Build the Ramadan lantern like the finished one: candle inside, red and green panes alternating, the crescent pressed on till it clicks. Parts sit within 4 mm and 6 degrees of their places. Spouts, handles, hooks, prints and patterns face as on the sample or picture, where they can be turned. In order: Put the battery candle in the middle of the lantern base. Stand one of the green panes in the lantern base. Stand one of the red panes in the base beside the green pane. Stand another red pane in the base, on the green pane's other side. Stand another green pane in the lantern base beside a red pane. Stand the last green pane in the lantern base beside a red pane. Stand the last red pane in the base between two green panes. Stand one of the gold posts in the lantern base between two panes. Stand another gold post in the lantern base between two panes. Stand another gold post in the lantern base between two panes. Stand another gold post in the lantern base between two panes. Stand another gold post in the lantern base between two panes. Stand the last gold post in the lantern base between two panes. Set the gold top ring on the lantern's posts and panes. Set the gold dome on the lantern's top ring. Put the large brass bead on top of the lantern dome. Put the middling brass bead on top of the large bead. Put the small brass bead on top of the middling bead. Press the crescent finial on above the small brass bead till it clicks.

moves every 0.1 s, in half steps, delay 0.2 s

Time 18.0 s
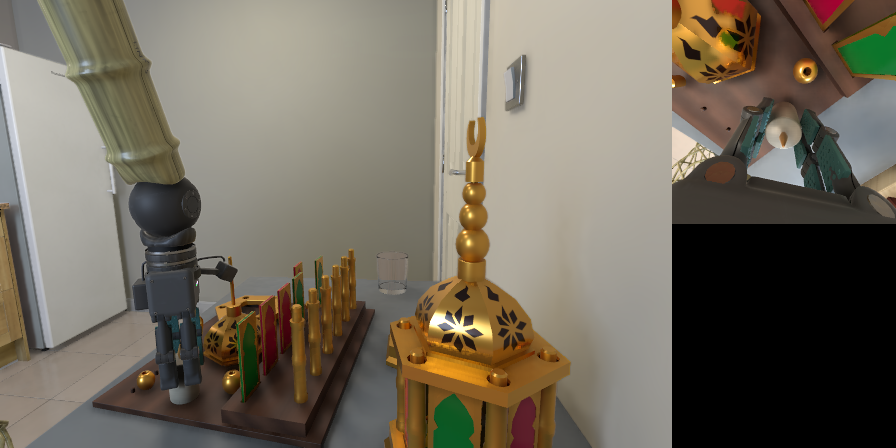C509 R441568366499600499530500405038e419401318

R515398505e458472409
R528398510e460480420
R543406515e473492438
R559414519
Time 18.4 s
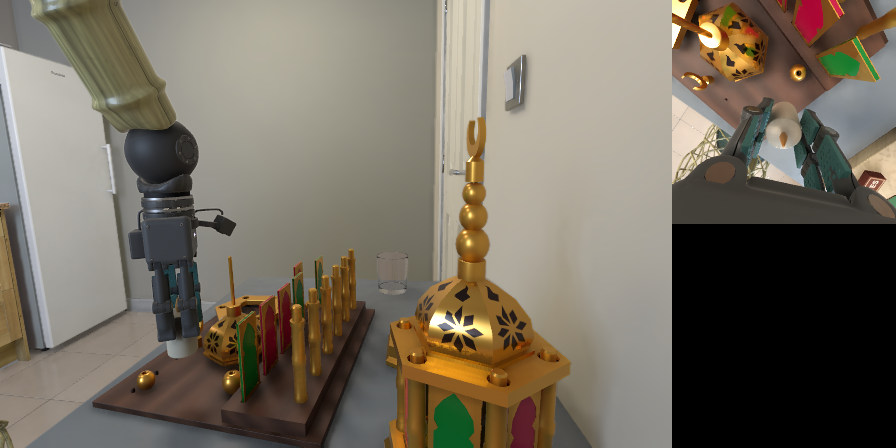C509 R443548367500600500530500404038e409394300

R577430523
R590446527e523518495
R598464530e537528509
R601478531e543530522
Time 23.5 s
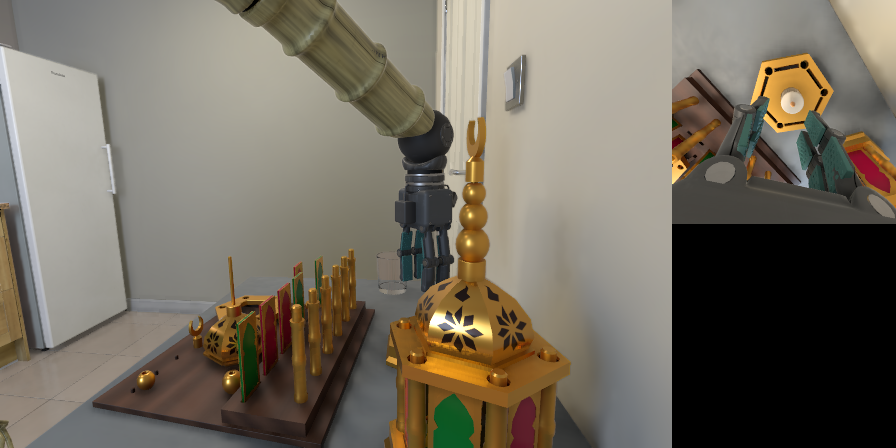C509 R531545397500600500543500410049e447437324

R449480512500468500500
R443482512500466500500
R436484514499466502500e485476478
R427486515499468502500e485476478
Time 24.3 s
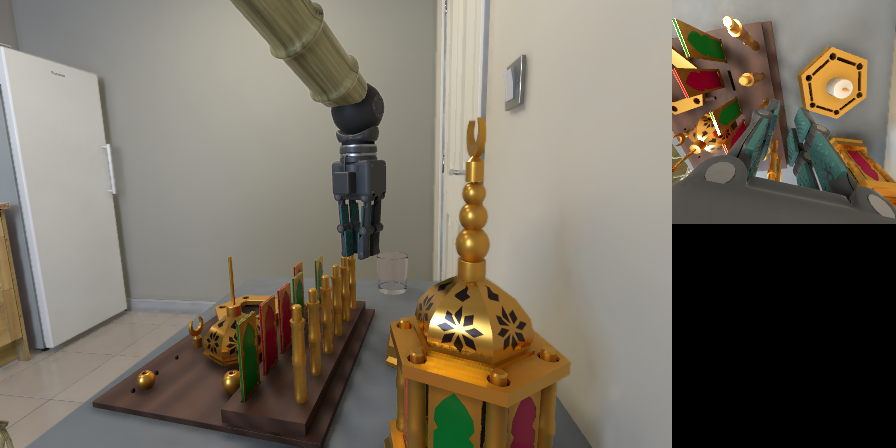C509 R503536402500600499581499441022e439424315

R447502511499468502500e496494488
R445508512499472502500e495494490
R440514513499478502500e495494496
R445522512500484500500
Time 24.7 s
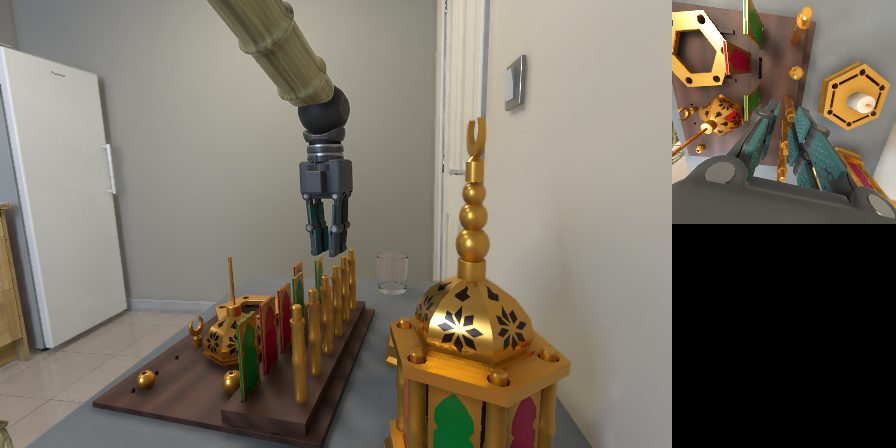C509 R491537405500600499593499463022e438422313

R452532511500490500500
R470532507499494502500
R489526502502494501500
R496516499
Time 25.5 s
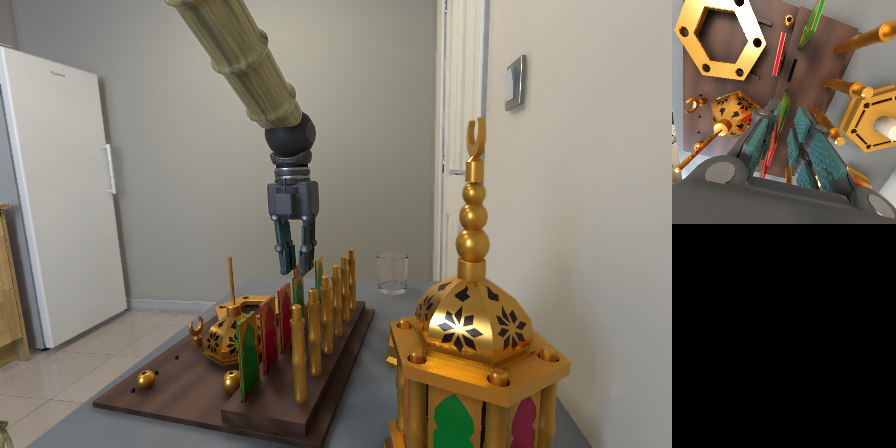C509 R479545407500600500597500475022e438422315

R500506500
R499514502499500502500
R499526502
R500532500e513518505
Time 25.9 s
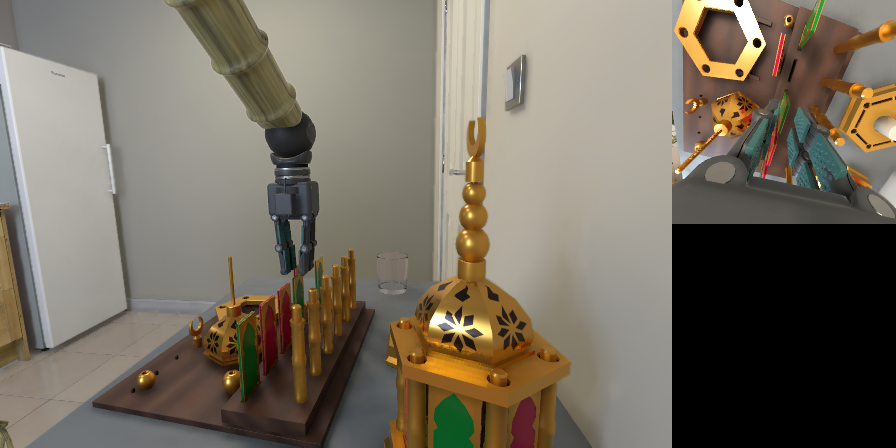C509 R479546407500600499597500475022e438423316

R500530500
R498524499
R498514499
hold
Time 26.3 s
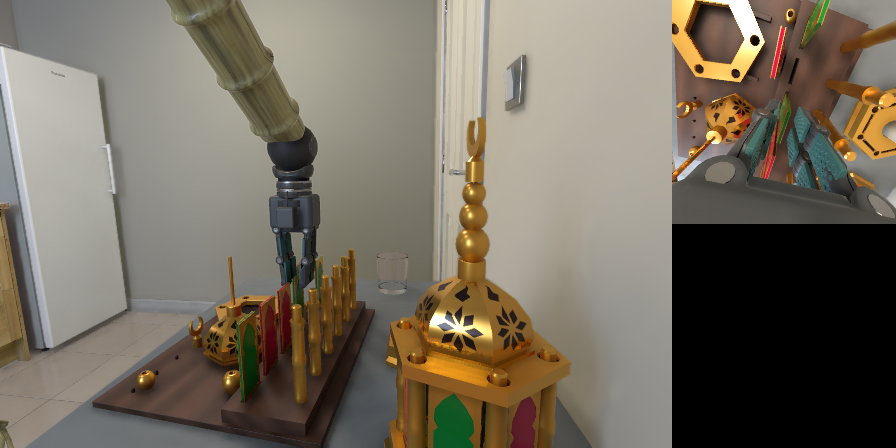C509 R479552407499600499597501475022e441426317

hold
R499498502500500500478
hold
hold
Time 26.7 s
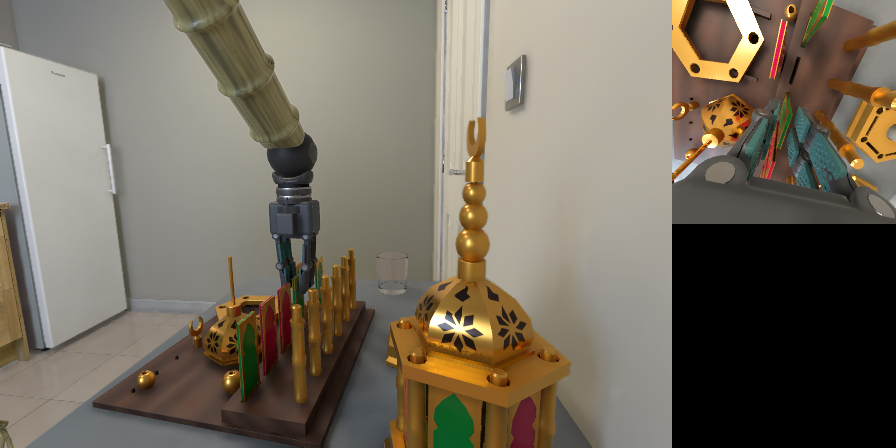C509 R479554407499600499597500475022e441426317

R500500500
hold
hold
R500482500
R500462500
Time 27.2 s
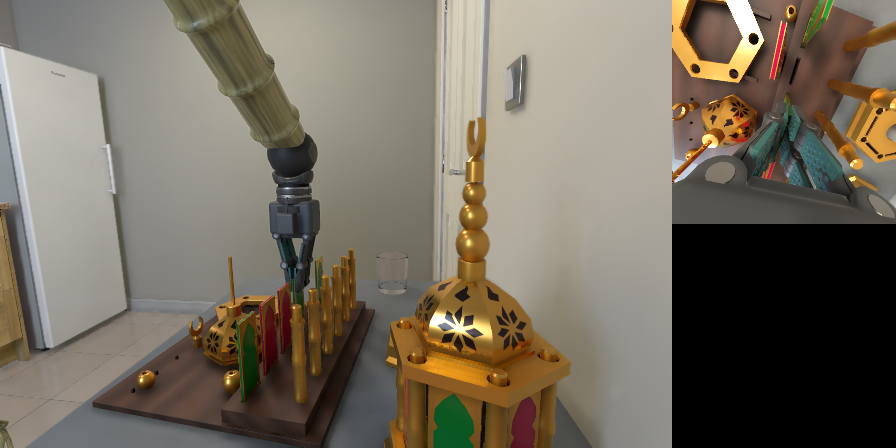C509 R479554407499600499597501475004e441426318

R500442500
R498430499e480472478
R499412502e476468472
R500400500e473466476
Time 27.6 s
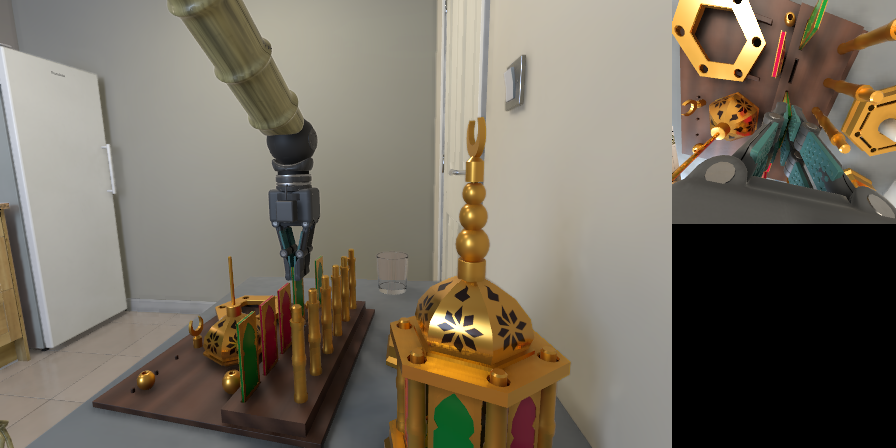C509 R479544407499600499597500475004e437421314

R503396499500498500500e470464477
R511398500e474470478
R536412494e486486485
R563430488500498500500e501502492
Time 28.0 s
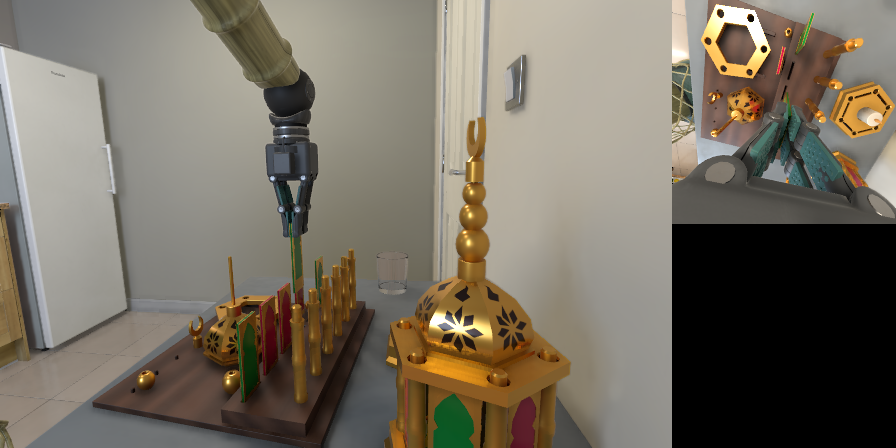C509 R479523407500600500597500476004e431414309

R584462485e517520500
R597488483498498499500e526532509
R602504481498498499500
R604510481501498498500
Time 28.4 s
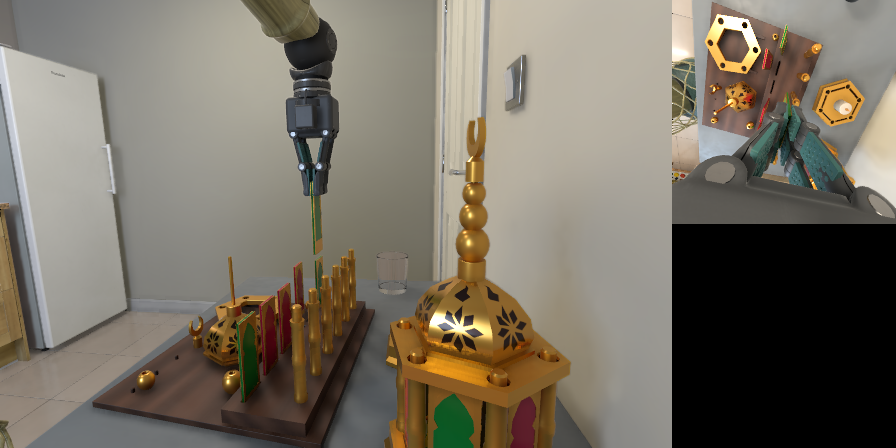C509 R494510404499600500597501477004e434417308

R602512481501498498500
R603512479499498497500e534550523
R602512481499498497500
R604512481499498497500
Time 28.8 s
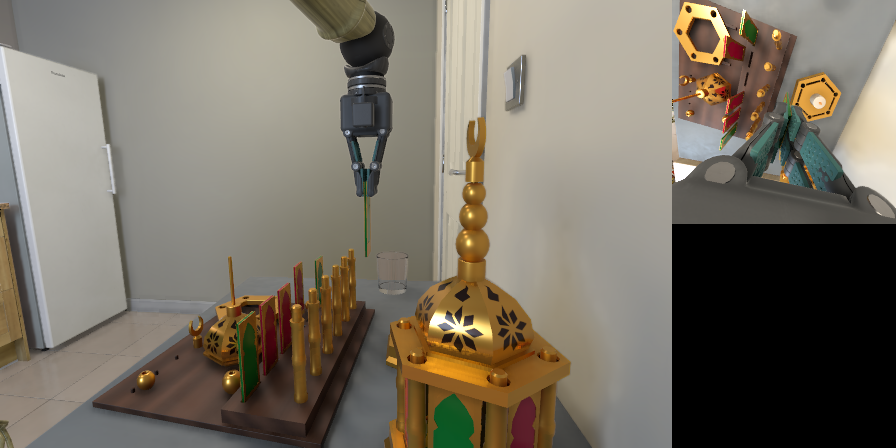C509 R517511400498600499598501479004e441428313

R602516481499498497500
R598524481499496497500
R588546484
R572568487e530576534
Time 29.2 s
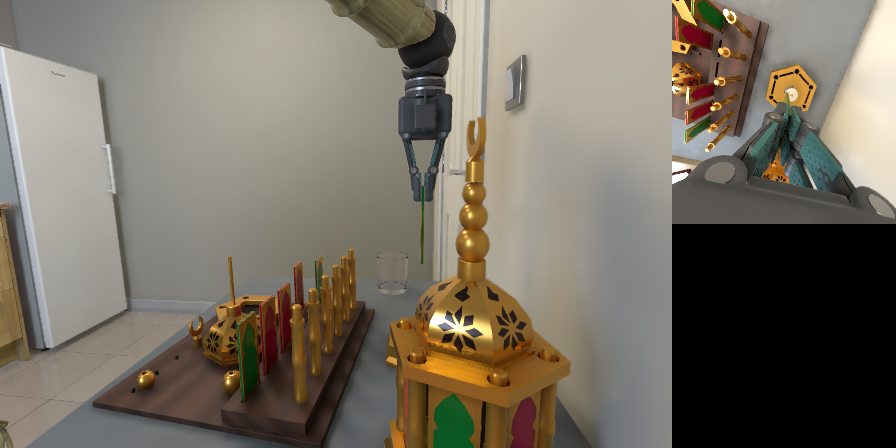C509 R539514395498600499598502480004e449441322

R547586493e526570517
R524594498501498498500
R506588500
R500572500
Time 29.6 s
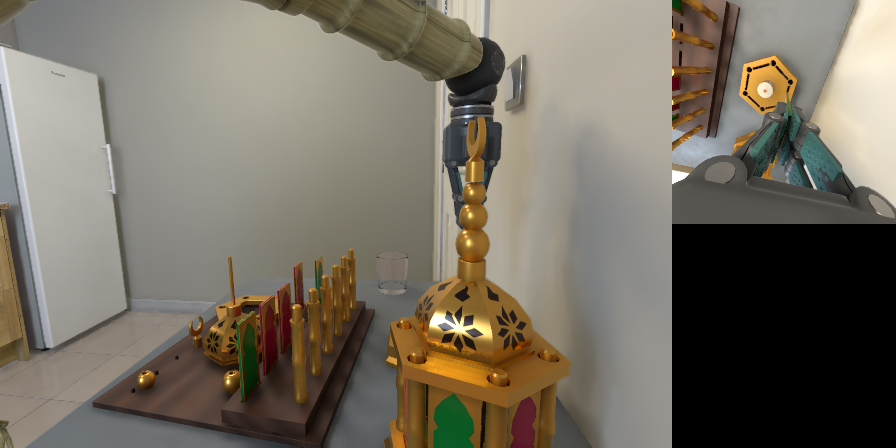C509 R553530393498600499598501481004e455456328

R499550502
R499532502
R497516501
hold
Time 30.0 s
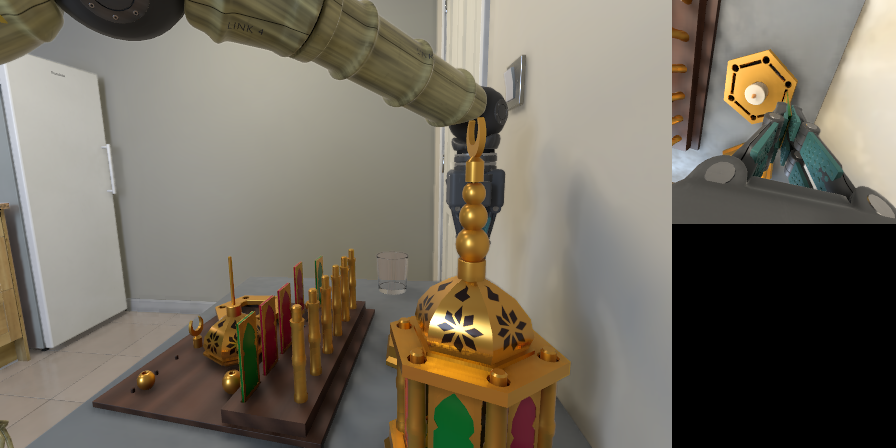C509 R553544393499600499598501482004e456461328

hold
R500498500
hold
R499504502
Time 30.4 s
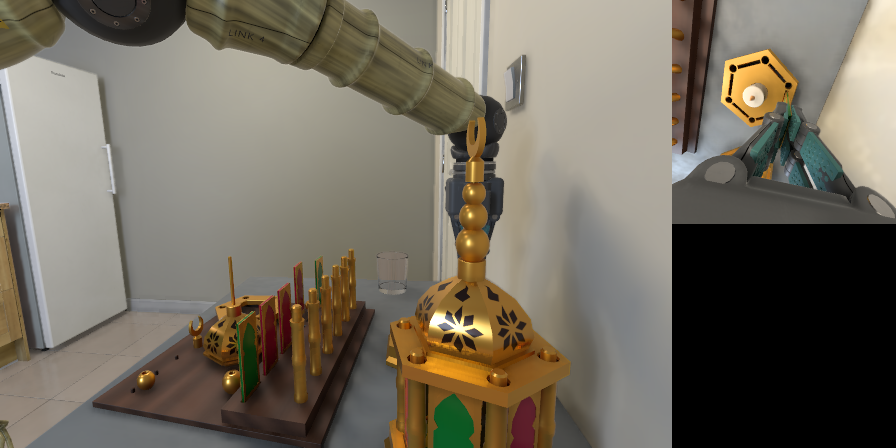C509 R553545393499600499598501482004e456461328

R499508502
R500516500
R500520500
R498524499
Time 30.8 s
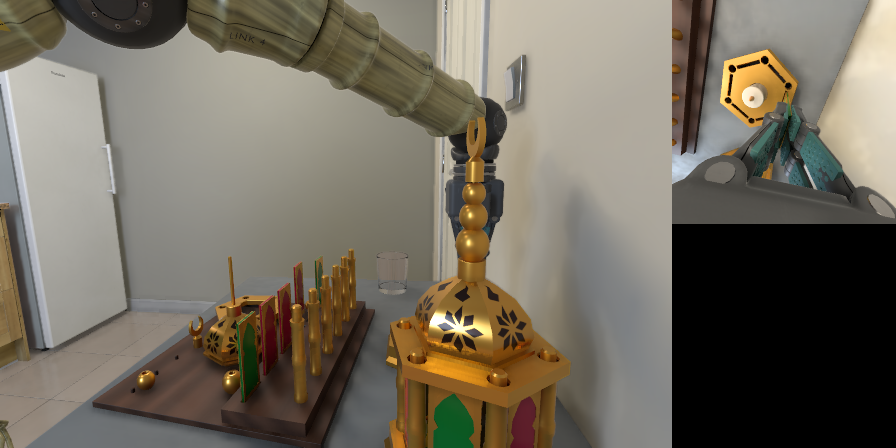C509 R553547393499600499598501482004e457462328

R500524500
R500516500
hold
hold
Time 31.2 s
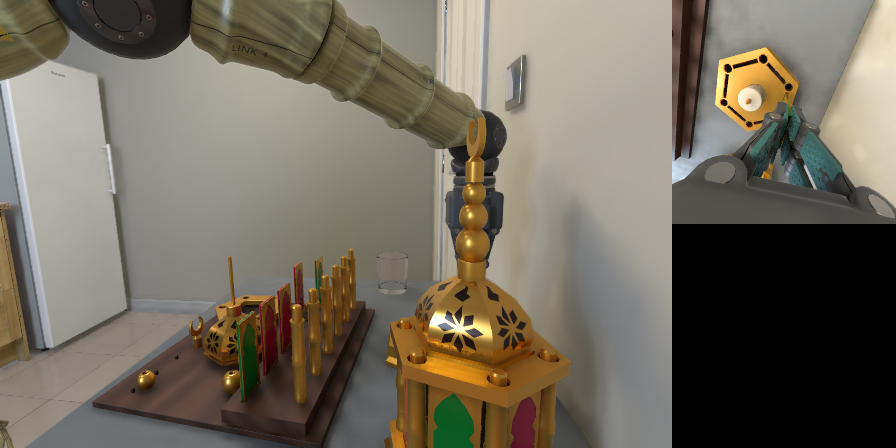C509 R553552393499600499598501482004e457464328

R499500502500500500510
R499500502500500500504
hold
hold
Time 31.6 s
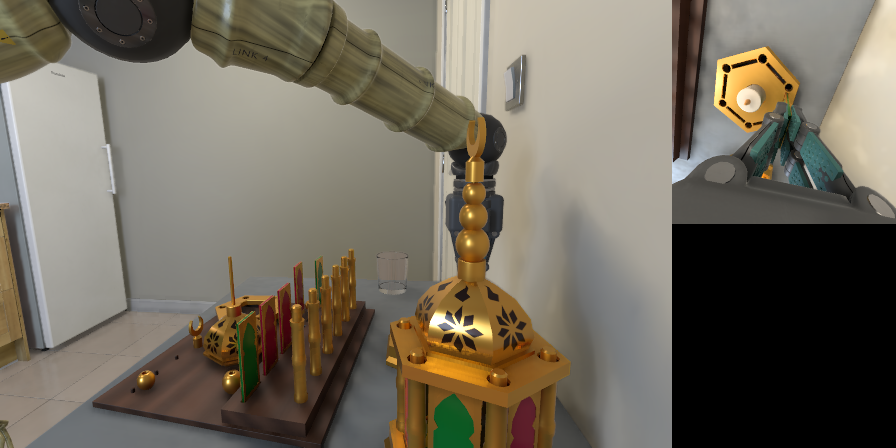C509 R553552393499600499598501482015e457464328

hold
hold
hold
R498500499
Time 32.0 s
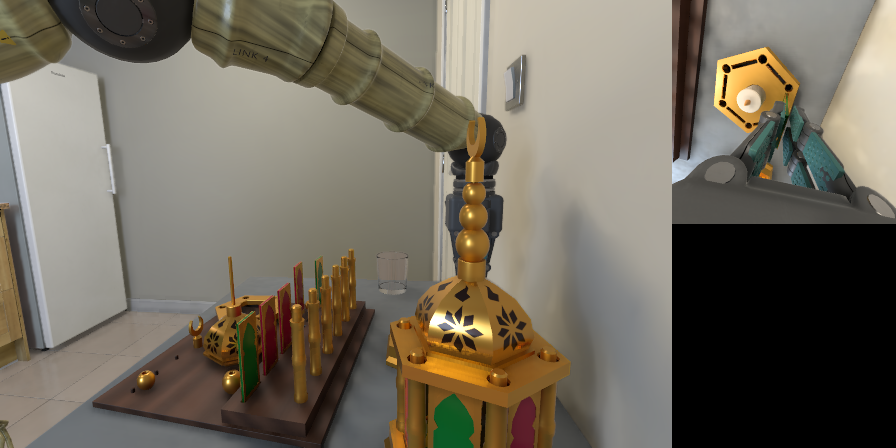C509 R553552393499600499598501482010e457464328

hold
hold
hold
hold
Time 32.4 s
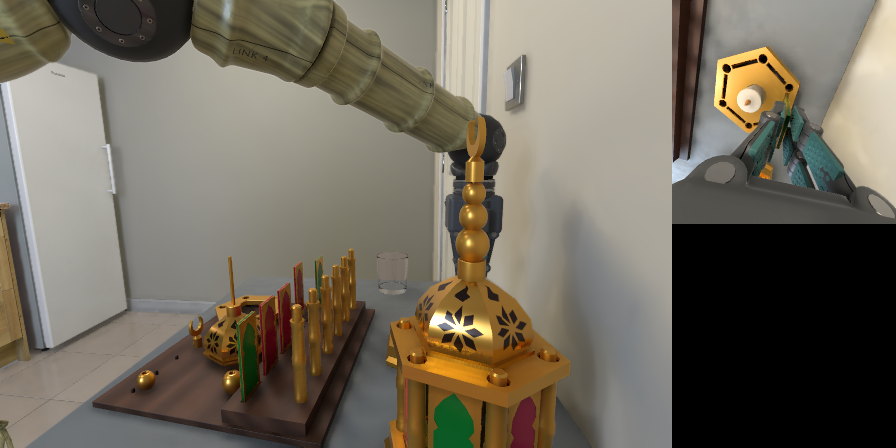C509 R553552393499600499598501482010e457464328

R500478500500500500504
R497456501e496482494
R487430502e490462486
R472420501e483444475
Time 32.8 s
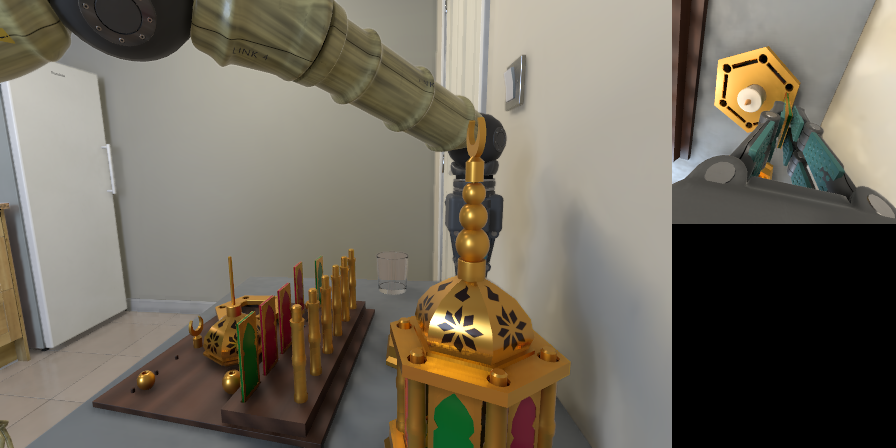C509 R553549393499600499598501482014e457462328

R443428499e477426458
R416452498500502500500e471420443
R401472499500504500500e469426438
R397488498500504500508
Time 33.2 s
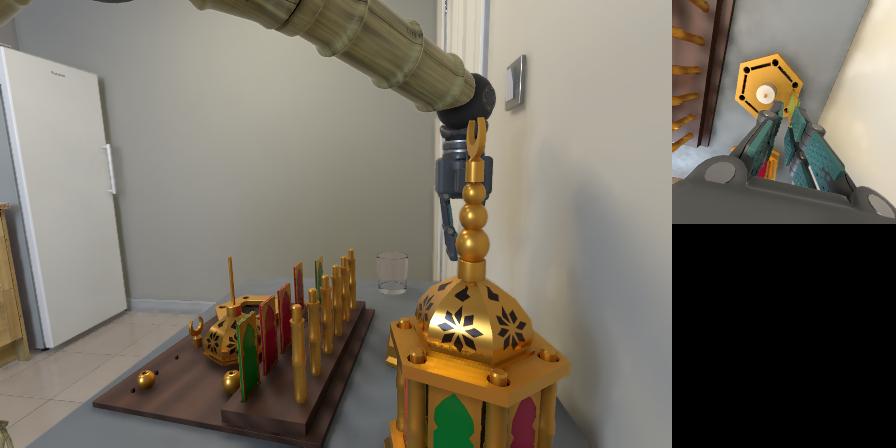C509 R544534393499600499598500482014e451447319

R394502499
R394508499499502502500
R394510499e473458463
R394512499501504503500e475464464
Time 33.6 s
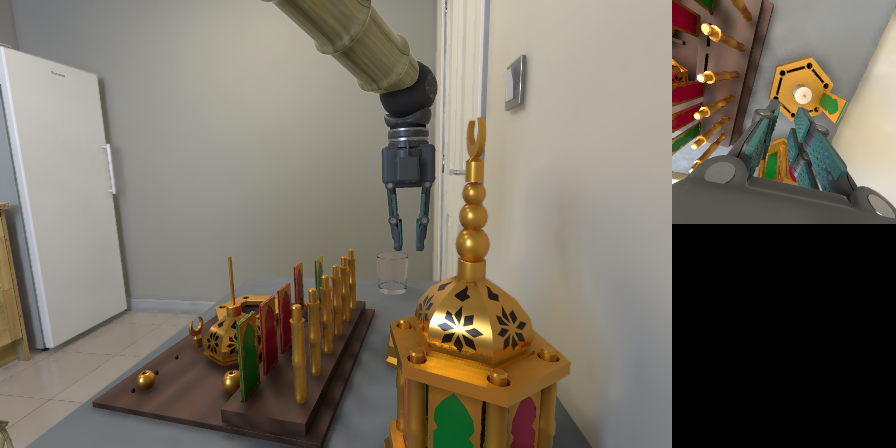C509 R521532392501600499598499480022e444432308

R394514501501504503500e475466470
R396516500e476466479
R398522500499502502500e477470486
R403526500499504502500e480474491
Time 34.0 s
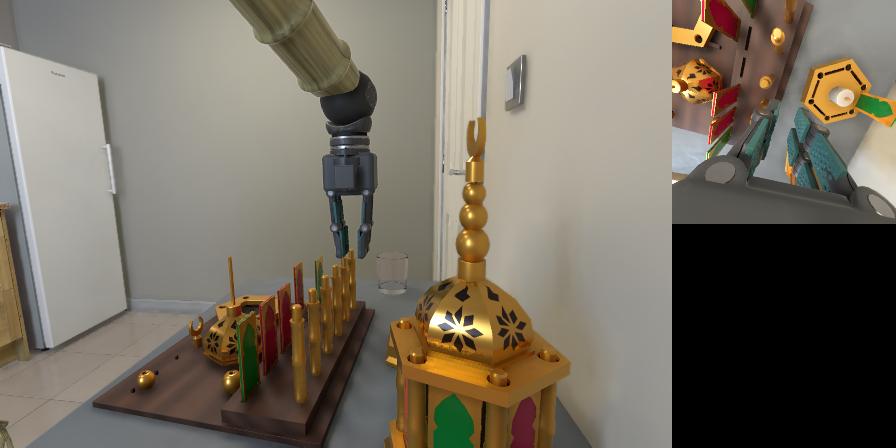C509 R498535392501600499597499477022e438424301

R418530499e484482497
R436530501e493490502
R459528503
R478524501
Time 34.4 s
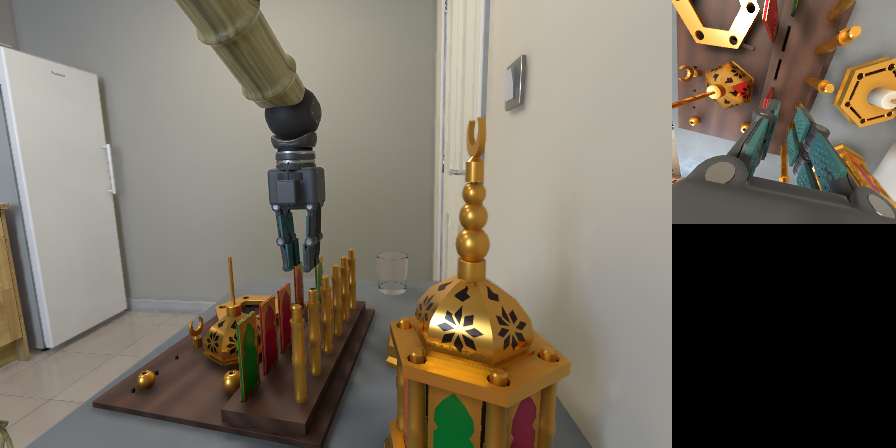C509 R479541392501600499597499476022e434419300

R494516500
hold
hold
hold
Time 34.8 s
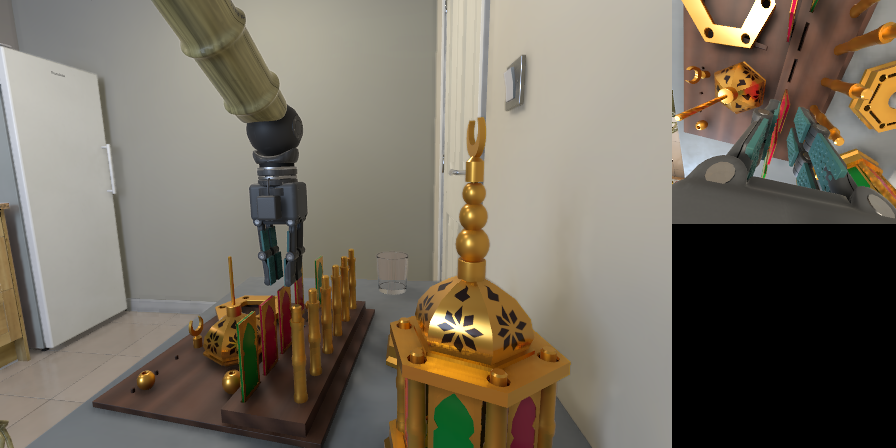C509 R475545392500600499597500476022e435420301

R500506500
R500514500
R499524502
R497532501
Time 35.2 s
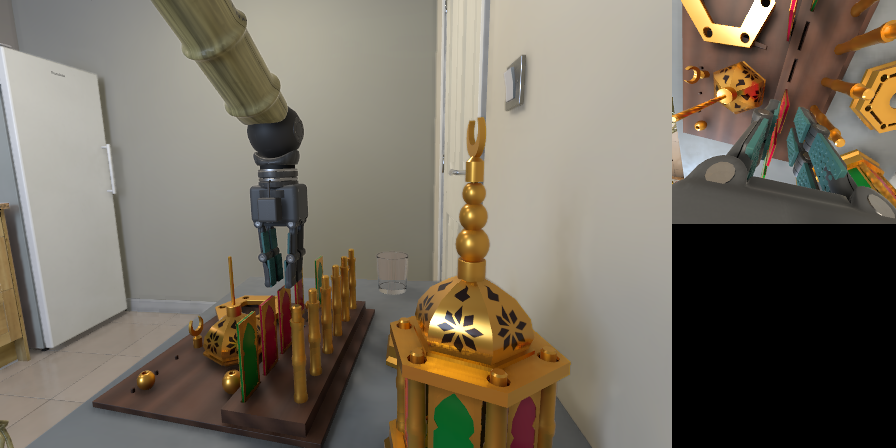C509 R475547392500600499597500476022e435420302

R498530499
R500524500
R500514500
hold
